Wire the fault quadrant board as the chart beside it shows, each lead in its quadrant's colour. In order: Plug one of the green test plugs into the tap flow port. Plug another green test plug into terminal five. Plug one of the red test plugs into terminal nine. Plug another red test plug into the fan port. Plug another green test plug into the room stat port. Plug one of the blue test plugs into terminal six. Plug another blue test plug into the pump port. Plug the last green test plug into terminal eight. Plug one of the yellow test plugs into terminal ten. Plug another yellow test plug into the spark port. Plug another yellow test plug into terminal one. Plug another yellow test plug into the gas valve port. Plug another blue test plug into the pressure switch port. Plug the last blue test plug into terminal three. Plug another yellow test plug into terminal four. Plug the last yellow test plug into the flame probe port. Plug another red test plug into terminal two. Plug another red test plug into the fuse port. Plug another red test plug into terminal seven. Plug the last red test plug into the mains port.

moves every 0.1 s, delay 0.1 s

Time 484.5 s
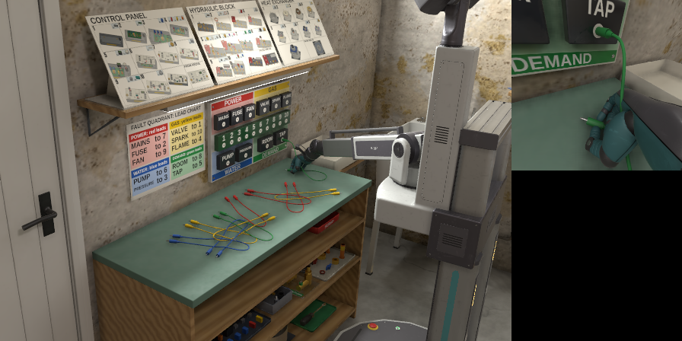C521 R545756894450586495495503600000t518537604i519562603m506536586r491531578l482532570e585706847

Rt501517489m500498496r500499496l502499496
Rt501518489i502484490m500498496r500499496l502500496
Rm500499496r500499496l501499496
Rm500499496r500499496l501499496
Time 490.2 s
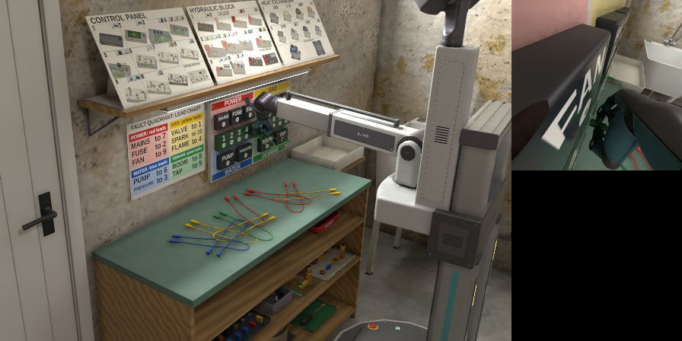C521 R500700863456589511561521577000t515539603i520558603m507532570r492529564l483531557e526652818

R495502501
R496504502
R496503502
R495502502
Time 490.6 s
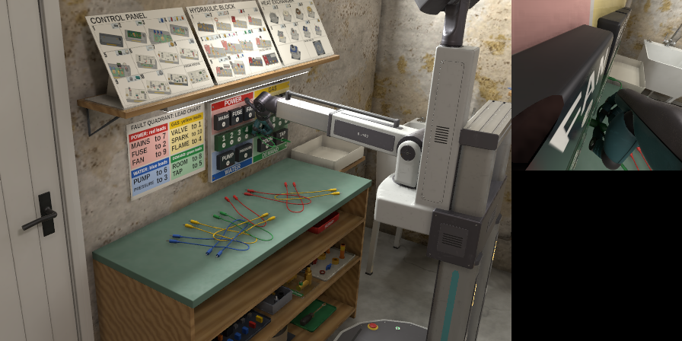C521 R500700863456589511561521577000t515538603i520558603m507532570r492529564l483531557e526652818

hold
hold
R498502500t505516490i502486491m500500501r499500500l500500502
R499502498t504507496i501494497m500501508r499501504l500501504
R499502498t503496500i499504501m499503513r500501506l500501511
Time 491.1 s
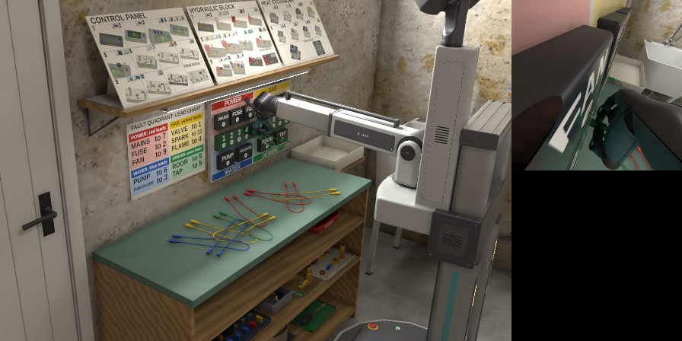C521 R500700863456589511561521577000t515538603i520558603m507532570r492529564l483531557e526652818

Rt501491501i498507502m499504511r500502512l500501508
Rt501490501i498507502m500503509
Rt501493501i498506502l500501502
Rt501498500i499502501m500500504l500501505
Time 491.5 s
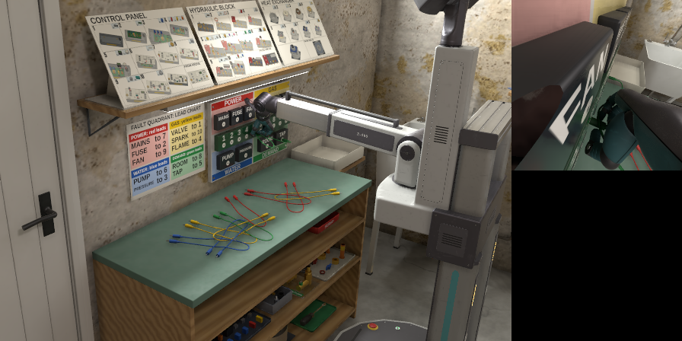C521 R500700863456589510560521577005t517531604i518565604m506536583r492530576l482531565e526652817

hold
Rt500501500i500499500
R500499501t500497500i500503500m500501502
R501496501t499493500i499506500l500500501
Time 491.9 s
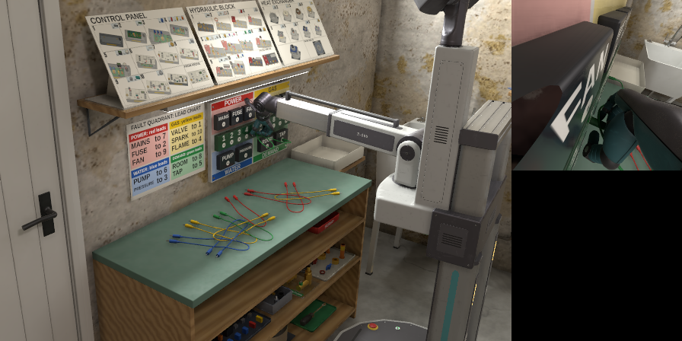C521 R500700862456589510560521577007t518529604i518567605m506536586r492531578l482532570e527652817

R504491500t499492501i499508500
R509487498m499500500
R514486493m500500499
R521490484501500500500
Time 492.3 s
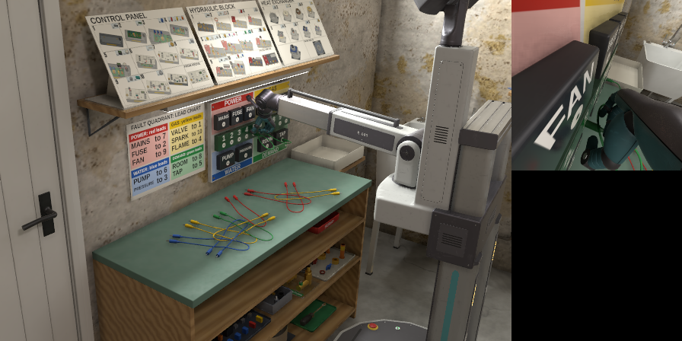C521 R503696862456589510560521577020t517521605i517575605m506537588r492531578l482532570e528649817

R523497475503500499500
R519507466506500499500
R512518461508499498500
R503528462507498498500
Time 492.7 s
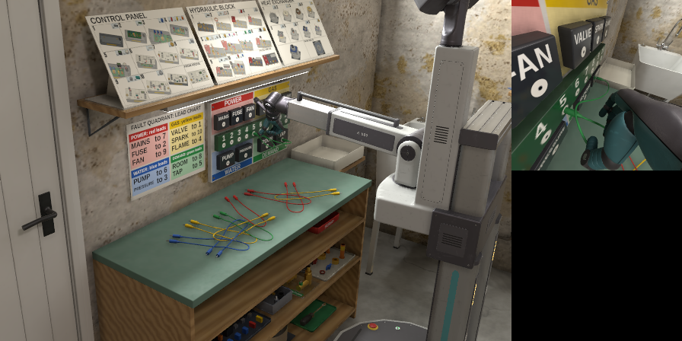C521 R511696850457589516560515578020t517521605i517575605m506537587r492531578l482532570e537649805

R495535465506497499500
R491539469505495499500
R490542471504494499500
R490543474503493499500
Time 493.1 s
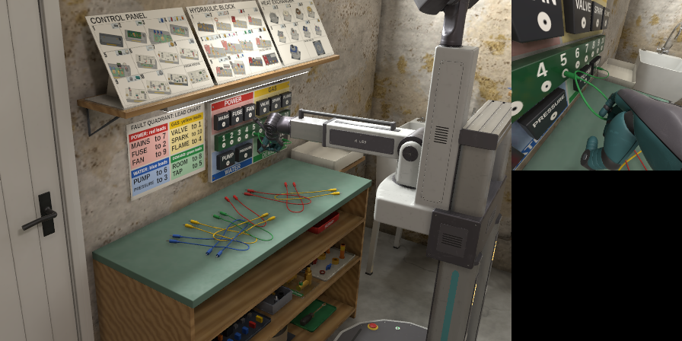C521 R509711835458588522556506583020t517521605i517575605m506537587r492531578l482532570e538664787

R489544475503493500500
R489544476502492500500
R490545477501492500500
R490545478500491501500
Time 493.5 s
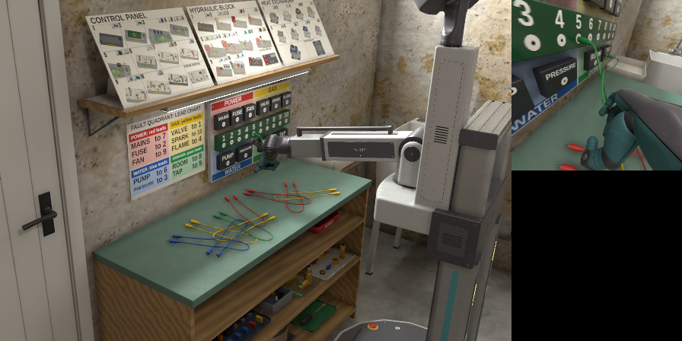C521 R504730825456587521546502589022t517521605i518578606m506537587r492531578l482532570e538680777

R490541479499492502500i498495499
R492532483499494502500i498492499
R495523487498497501500i498489499
R497515492498499501500i498486499
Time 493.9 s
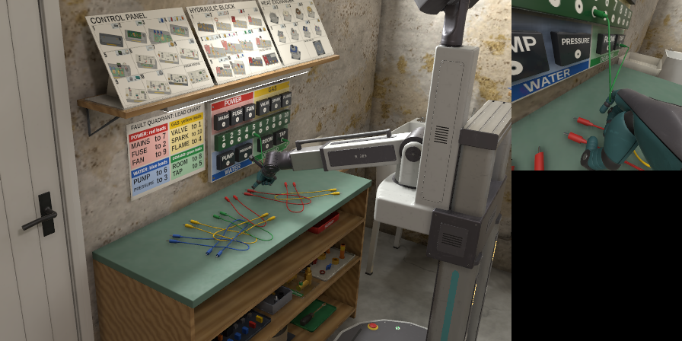C521 R501743818453587517535501594025t517520605i518584605m506537587r492531578l482532570e539693772

Ri500493499
Ri500501500
Ri500503500
hold
